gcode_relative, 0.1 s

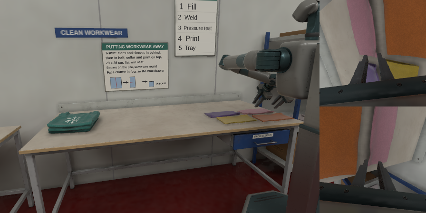R 494 -231 881, 66 0 -75, 75 0 66, 29. L 481 -38 909, 59 1 -80, -80 0 -59, 28. Base. Camera -856 1016 1285, 95 -19 -24, -20 -98 -2

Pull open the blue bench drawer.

T1 G91 G1 X1.1 Y-0.3 Z-0.7
T2 G91 G1 X1.2 Y-0.2 Z-0.6 A0.0 B0.2 C0.0 S28.2
M100 (base) -8.4 1.1 0.0
